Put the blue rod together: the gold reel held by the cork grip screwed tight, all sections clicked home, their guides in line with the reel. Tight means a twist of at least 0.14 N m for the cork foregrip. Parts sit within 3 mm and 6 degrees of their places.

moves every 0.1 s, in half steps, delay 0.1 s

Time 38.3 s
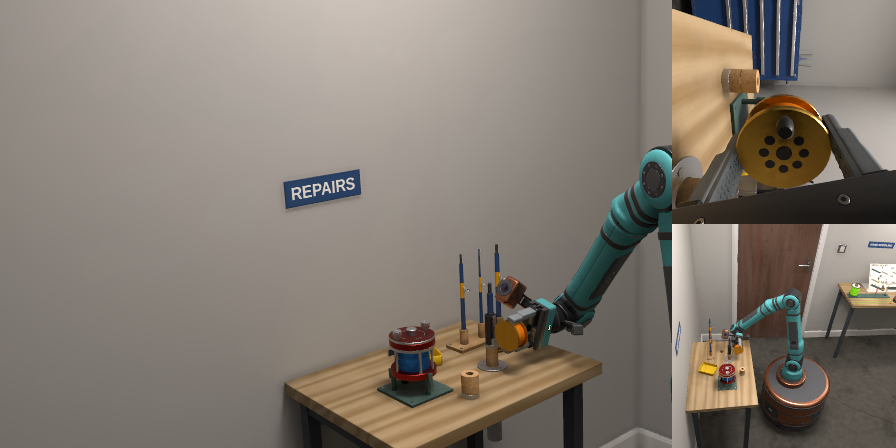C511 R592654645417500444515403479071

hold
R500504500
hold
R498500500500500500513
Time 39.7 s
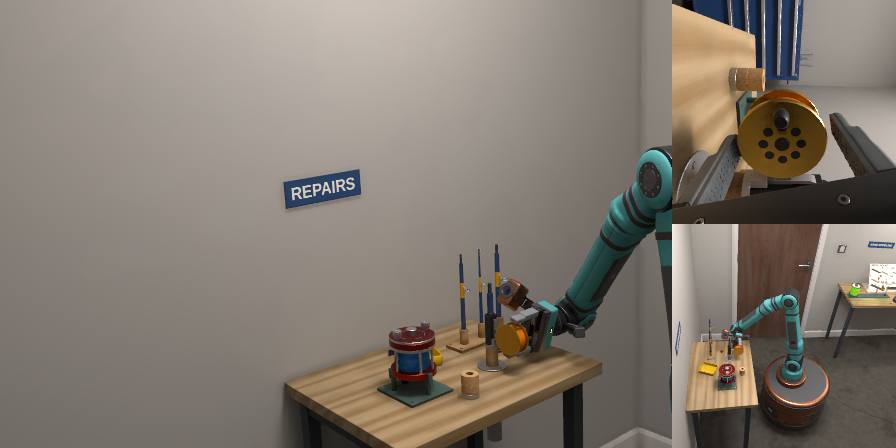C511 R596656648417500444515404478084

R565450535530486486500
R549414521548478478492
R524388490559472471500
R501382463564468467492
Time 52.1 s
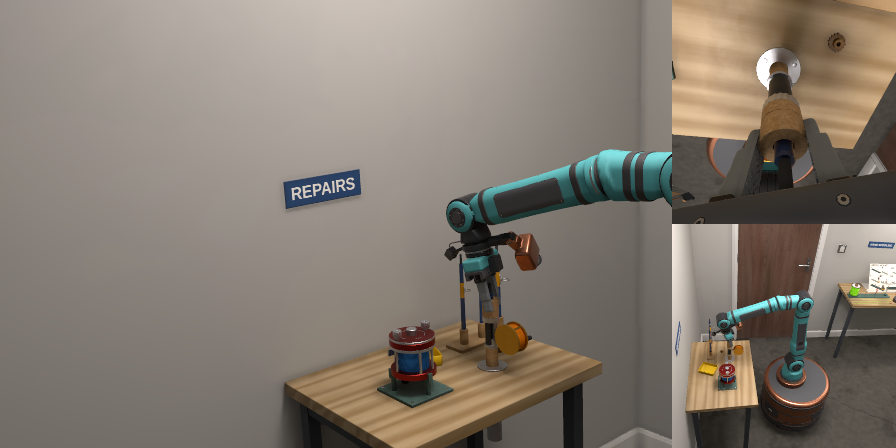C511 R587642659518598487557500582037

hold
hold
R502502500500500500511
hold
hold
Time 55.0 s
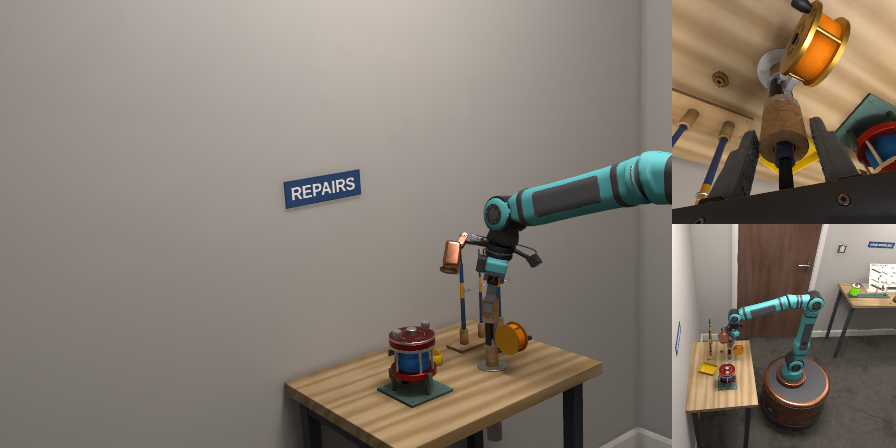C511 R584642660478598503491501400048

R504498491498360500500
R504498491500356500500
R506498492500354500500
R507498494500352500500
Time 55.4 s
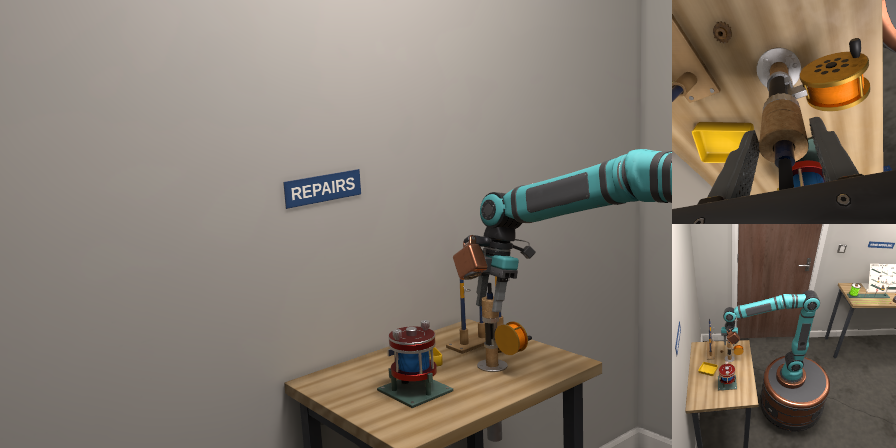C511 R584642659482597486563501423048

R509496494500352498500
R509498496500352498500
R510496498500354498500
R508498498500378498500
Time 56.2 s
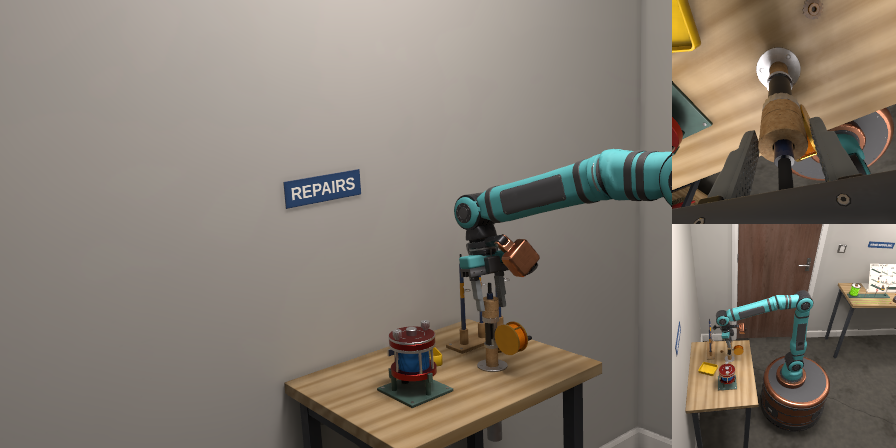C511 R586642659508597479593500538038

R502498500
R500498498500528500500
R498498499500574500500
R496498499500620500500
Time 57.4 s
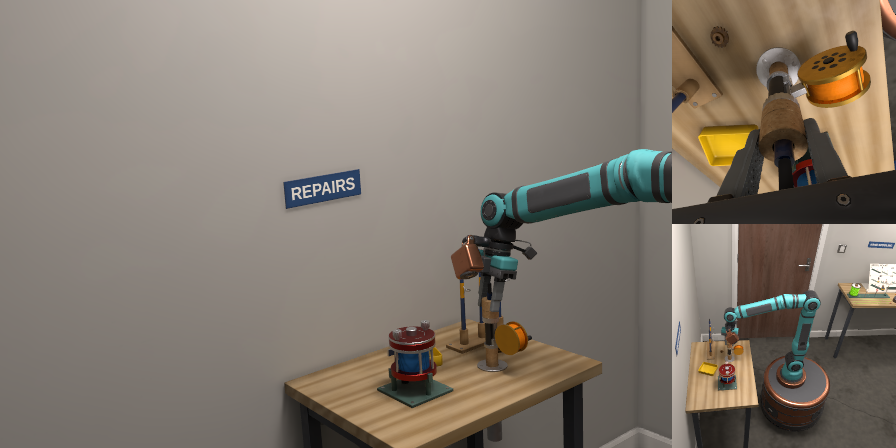C511 R584642660479597493530500405038

R503498505500632500500
R503498505500628500500
R505498505500624500500
R505498505500622500500
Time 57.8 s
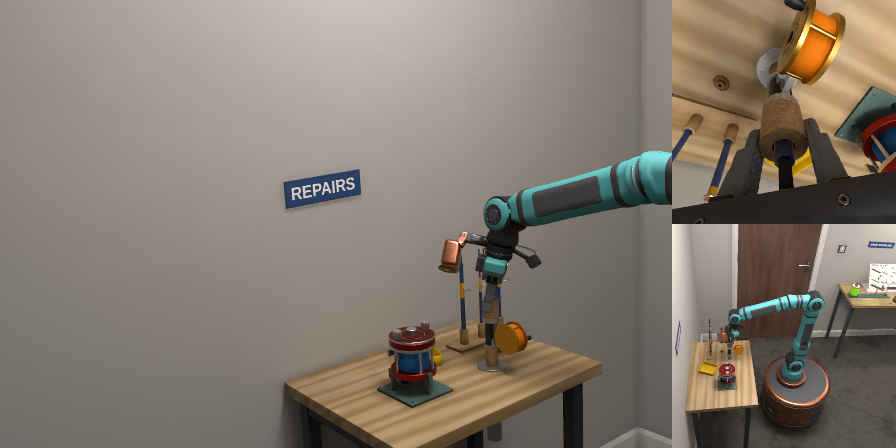C511 R584642661480598509458500409038

R507498502500622502500
R507498502502622500500
R509498502502622500500
R508498500500622500500
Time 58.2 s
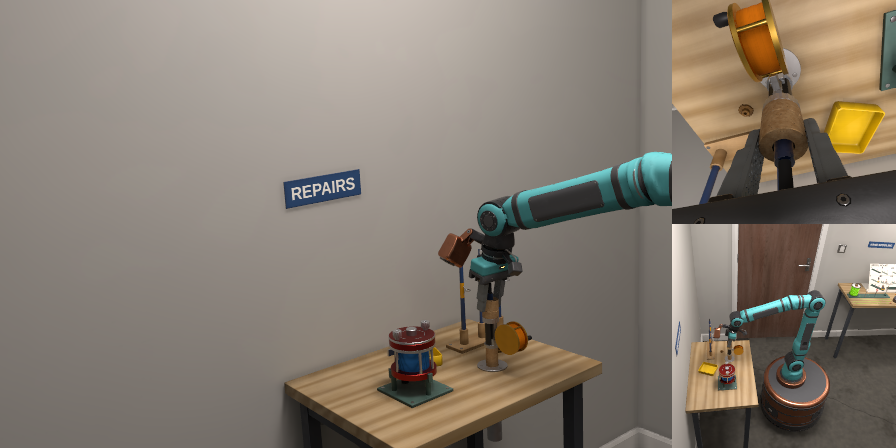C511 R585642662492598521407500463038

R508498500502626500500
R508498498502628500500
R507498496502634500500
R509498496502638501500
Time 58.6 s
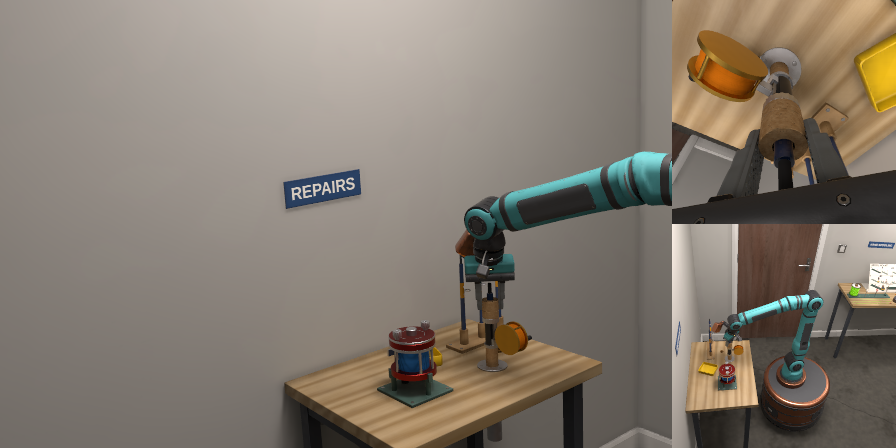C511 R586642662506597522403501523038

R507498494502642501500
R506498492502646501500
R506498492500650500500
R504498491500654500500
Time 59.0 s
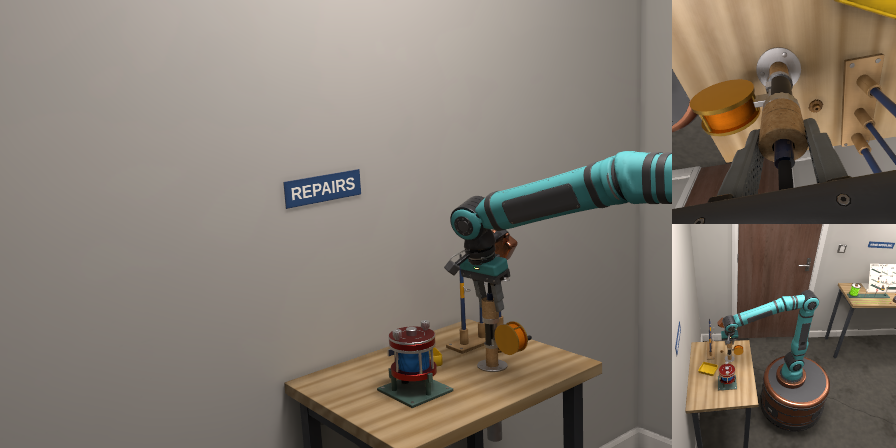C511 R587642661520597509457500590038

R502498491500656500500
R499498490502658500500
R500498492502640500500
R499498494502596500500
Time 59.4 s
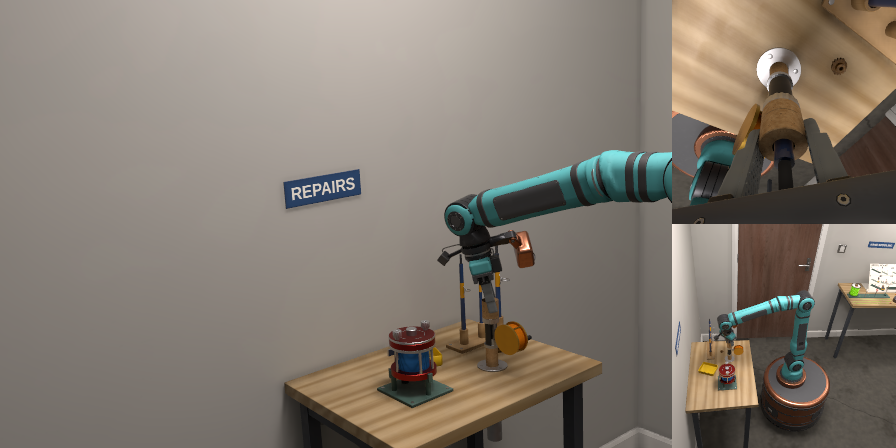C511 R587642659520598491540500592038

hold
hold
R502498500500504500500
hold
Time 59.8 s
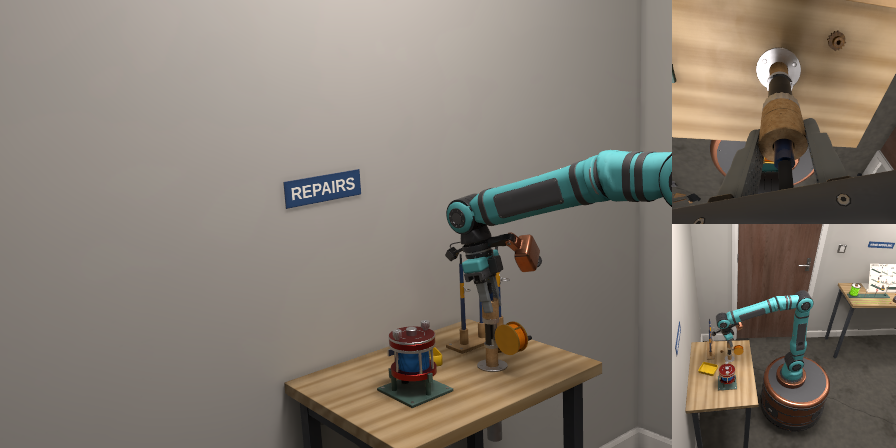C511 R587642659518598487558500581038

hold
R502498500500500500510
hold
hold
hold
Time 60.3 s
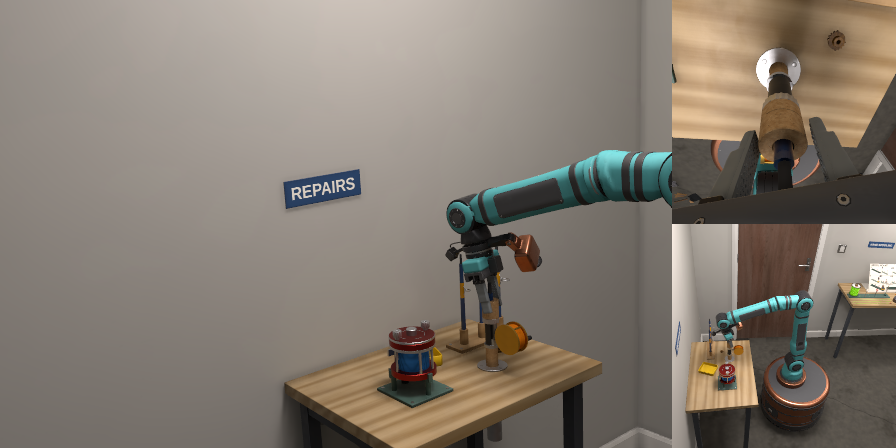C511 R587642659518597487559500581048

R501498498500498500500
R502498500500464500500
R503498503500420500500
R503498505500380500500
R504496507502360500500
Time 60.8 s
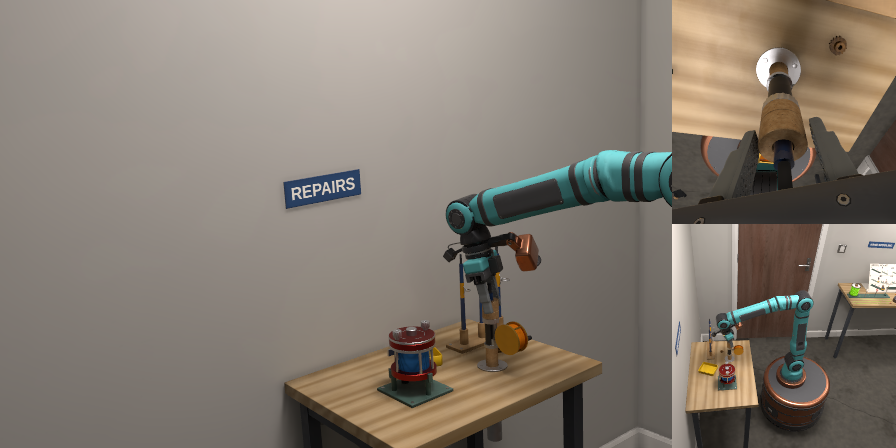C511 R587642660520597491538500593048

R501496506502354500500
R500496506502352500500
R500498506500352500500
R497498505500354500500
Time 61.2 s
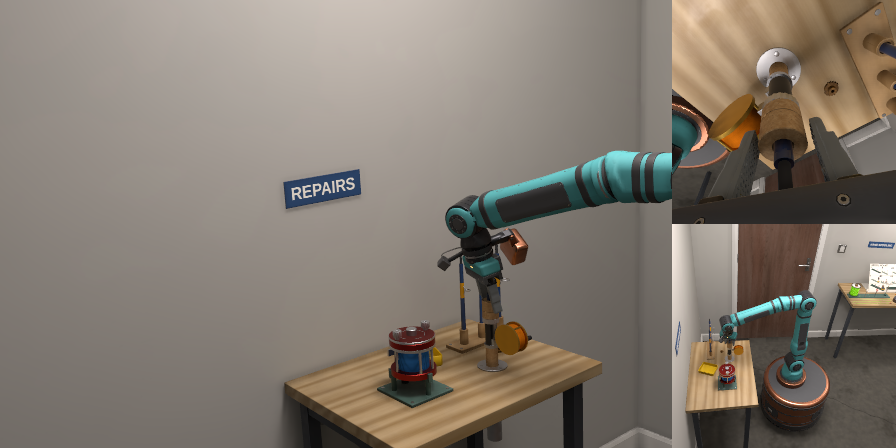C511 R587642661521597509460500591048

R497498503500356500500
R495498503502360501500
R494498501502366501500
R494498501500370502500
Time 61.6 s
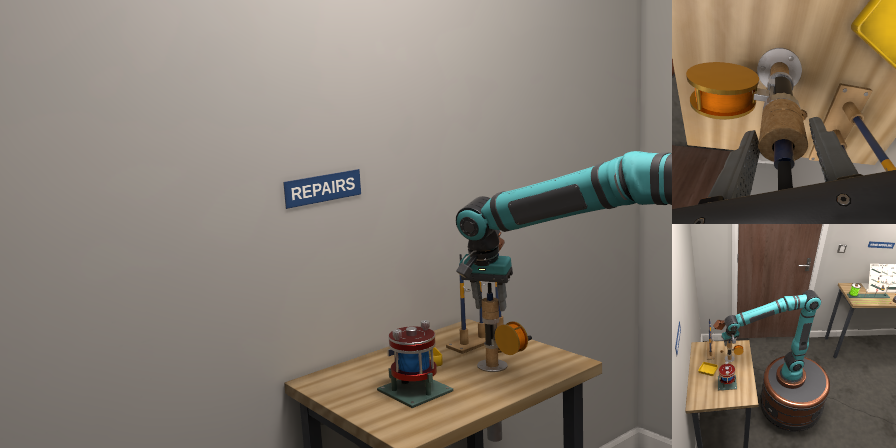C511 R586642662509597520406501535048

R494498500500372502500
R496498499500374502500
R495496497500376502500
R495496495500376502500
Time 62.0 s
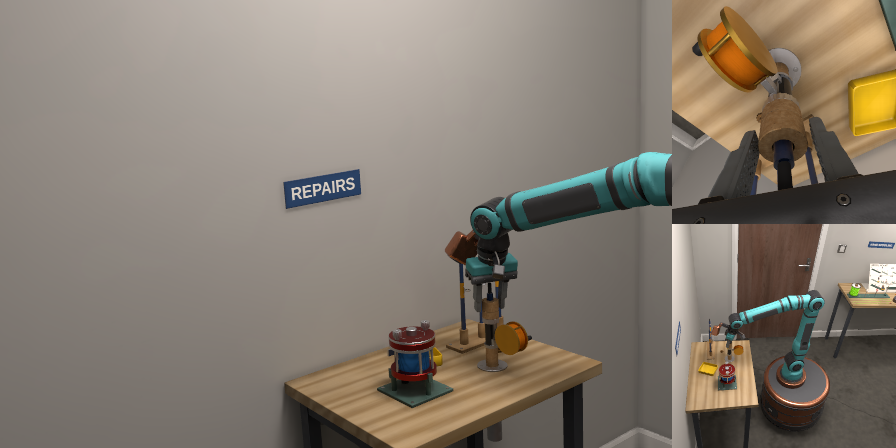C511 R585642662493598521406500465048

R497498495500376500500
R496498493500376502500
R498498492500376500500
R498498492498374500500
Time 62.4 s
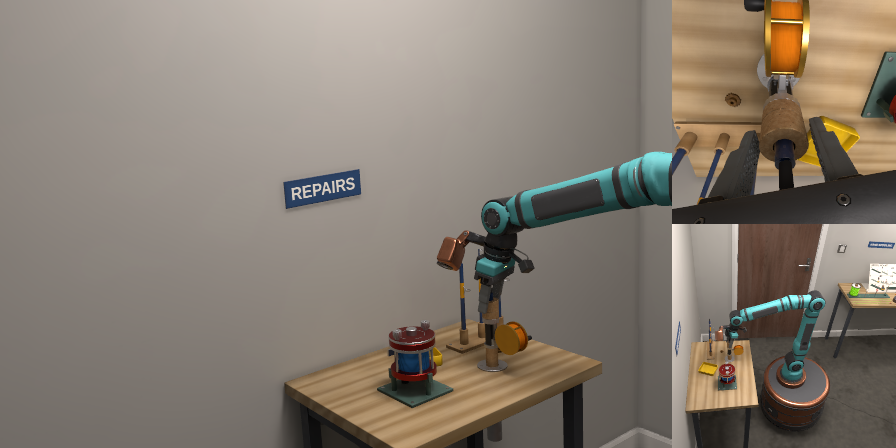C511 R584642661481597512449500414048

R500498492500370500500
R500498492498366500500
R502498491498362500500
R504498491498358500500
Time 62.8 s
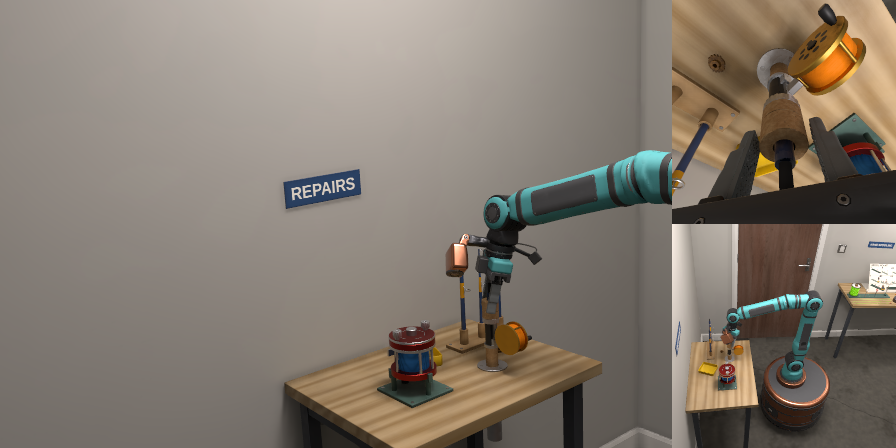C511 R584642660478598496519500402048

R504498493498354500500
R508498492500354500500
R509498494500352500500
R509498494500352500500
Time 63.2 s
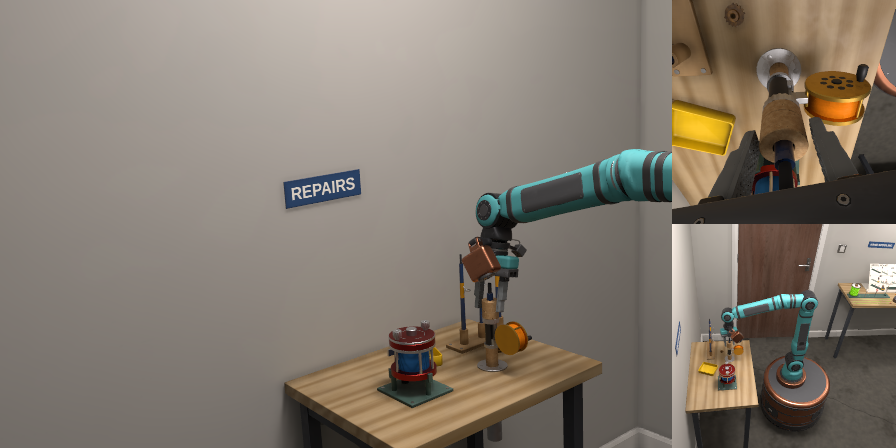C511 R585642659486597483578500437048

R509498496500352498500
R508496498500360498500
R506498500500398498500
R504496501500444498486
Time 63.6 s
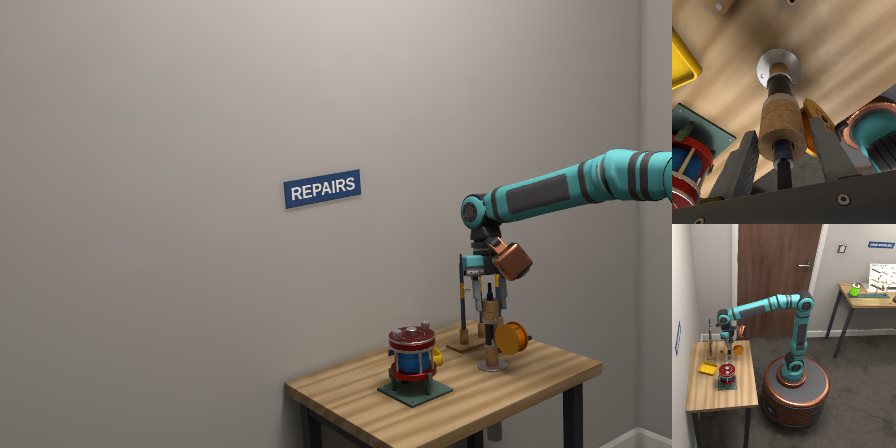C511 R586642658503598478599500514048

hold
R501498498500496500500
R501498498
R501498498500508500500
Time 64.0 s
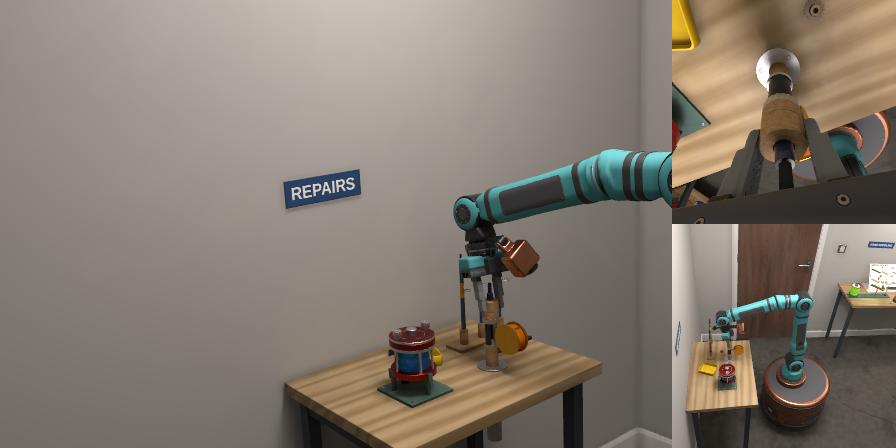C511 R586642659508597479593500538038

R500498498500548500500
R497498497500596500500
R493498498500636500500
R494498500500652500500
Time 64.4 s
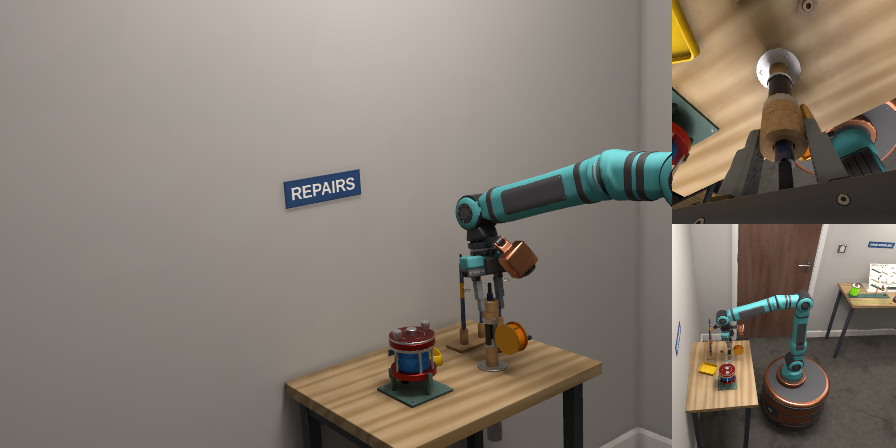C511 R586642659502597478600500509038

R494498501500656500500
R495498503500654500500
R495498503500650500500
R497498505500648500500
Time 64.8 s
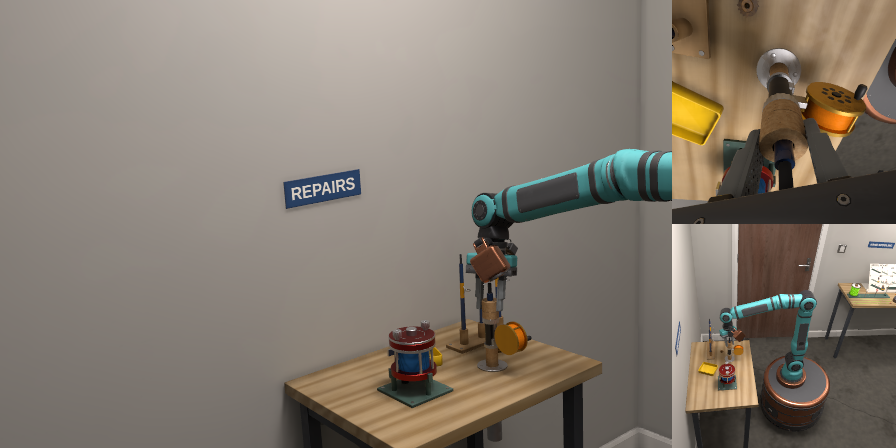C511 R585642659485598484572500431038

R497498505500644500500
R500498506500640500500
R501498506500634500500
R501498506500628502500
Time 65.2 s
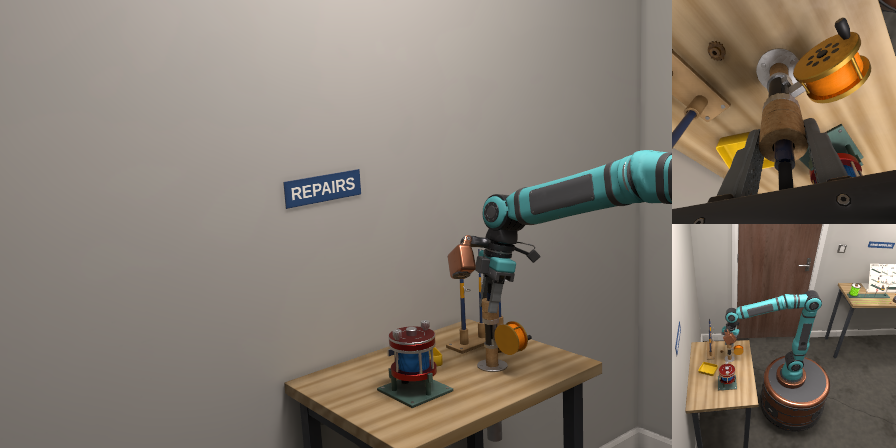C511 R584642660478598500501500400038

R503498505500624502500
R503498505500622502500
R505498505500622502500
R505498503500622502500
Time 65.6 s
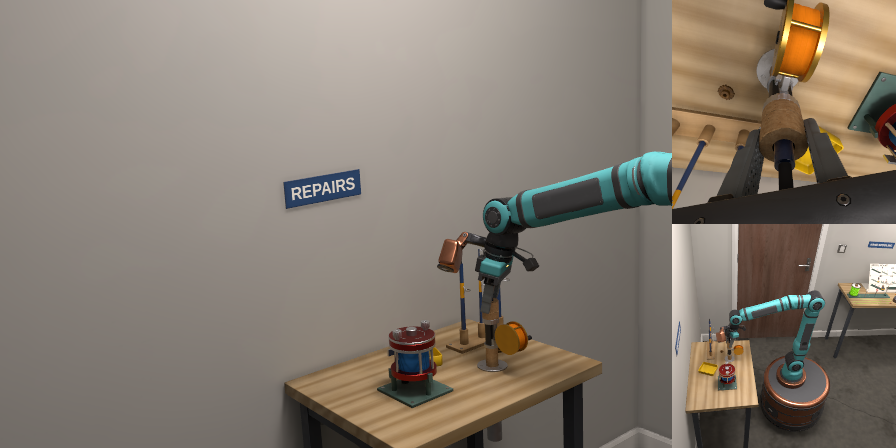C511 R584642661482598513444500417038

R507498502500622502500
R507498502500622502500
R508498500502624501500
R508498500502628500500
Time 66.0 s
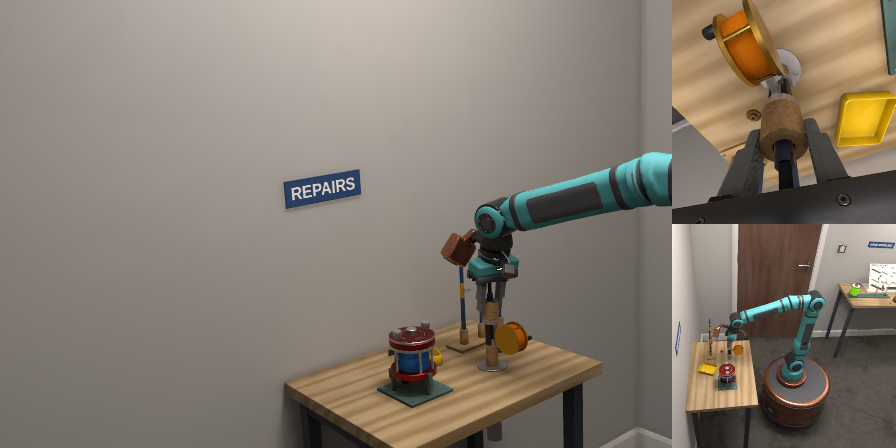C511 R585642662494598521404500471038

R508498498502632500500
R508498498502636500500
R507498496502640500500
R507498494502644500500
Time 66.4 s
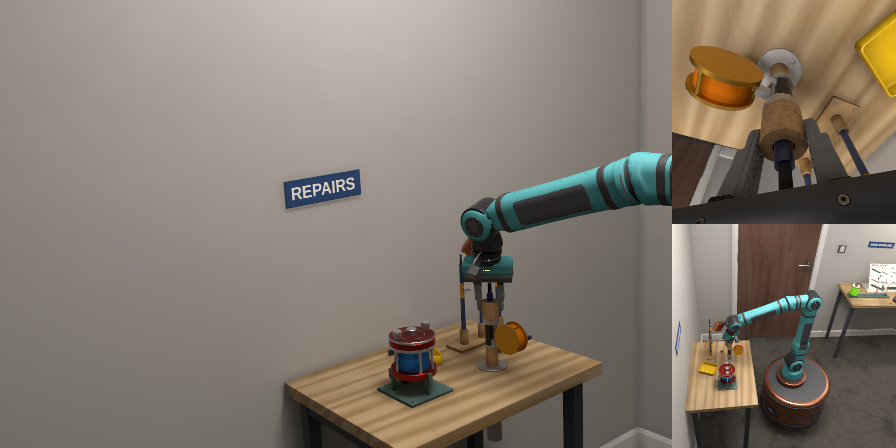C511 R586643662510598520409500541038

R507498494502648500500
R506498492502652500500
R504498491502656500500
R502498491502658500500
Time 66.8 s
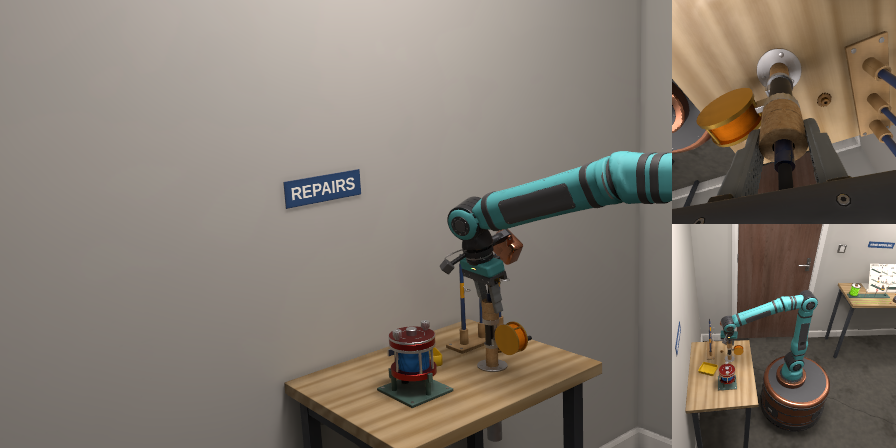C511 R587643660522598505477500597038

R500498492502656500500
R500498494500618500500
R501498496500570500500
hold
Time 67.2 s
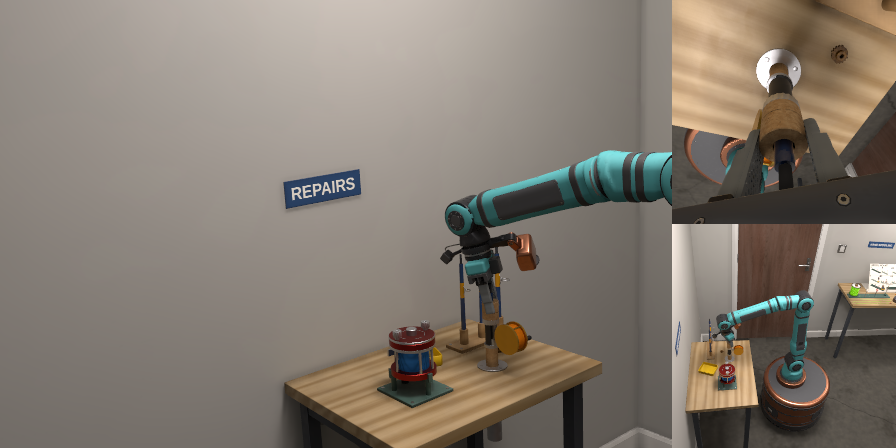C511 R587643659519598488553500585038

hold
hold
R501498498500502498500
hold
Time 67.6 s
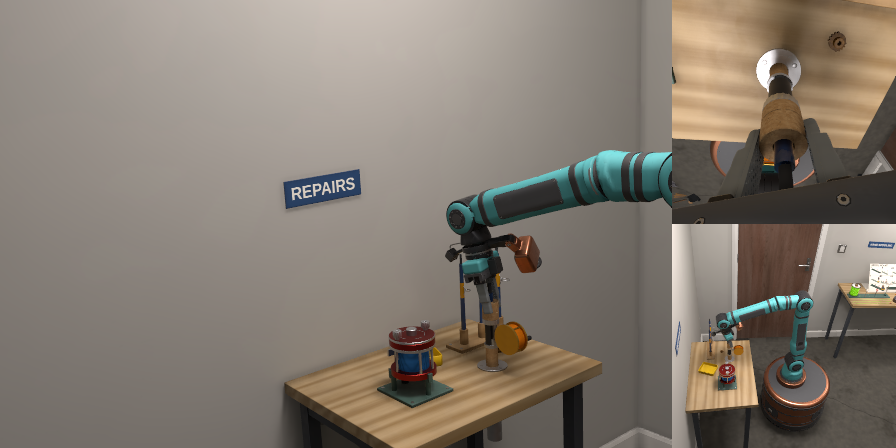C511 R587643659518598487558500581038

hold
R502498500500500500500
R502498500500500500510
hold
hold
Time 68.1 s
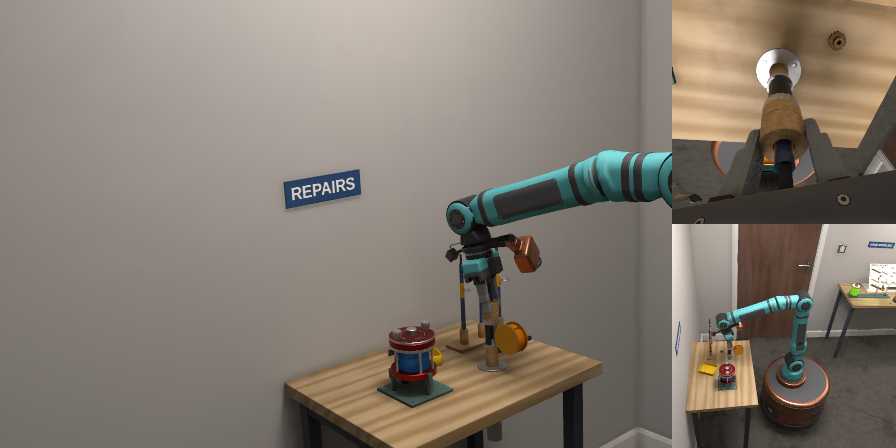C511 R587643659518597487559500581044

hold
R502498500500484500500
R504498501500444500500
R505498503500402500500
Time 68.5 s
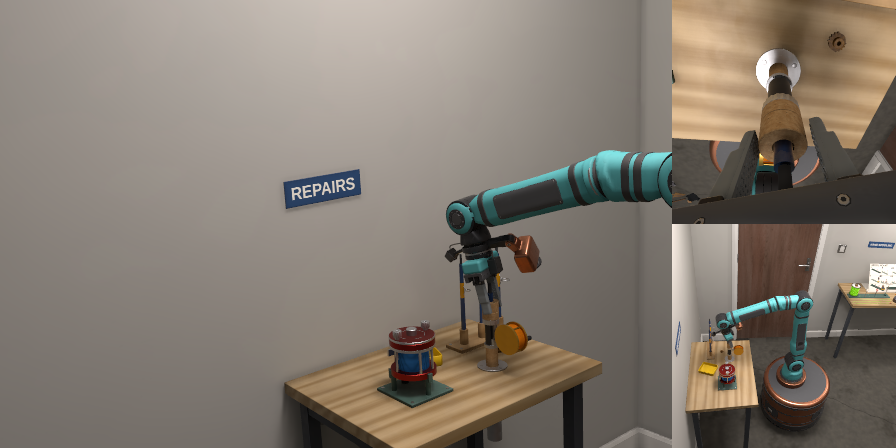C511 R587643659519597488552500585048

R503498505500374500500
R503498505500364500500
R500498506502362500500
R500498506502360500500
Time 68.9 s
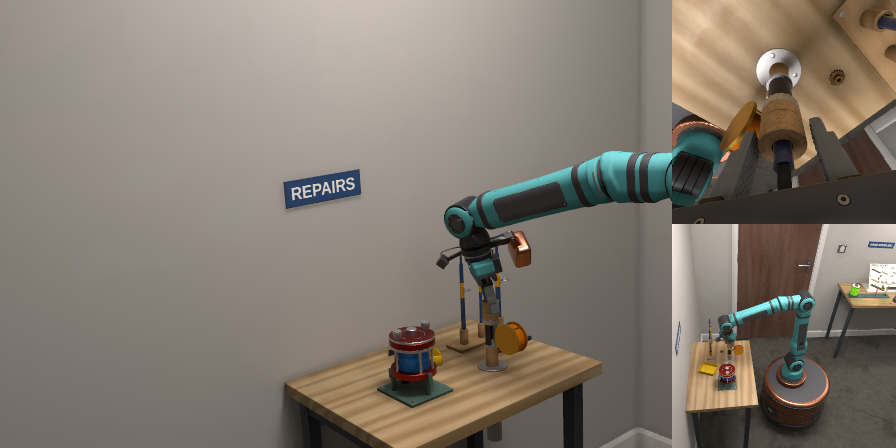C511 R587643660522597503483501599048

R497496505502360501500
R497496505500360502500
R497498503500360500500
R497498503500362500500
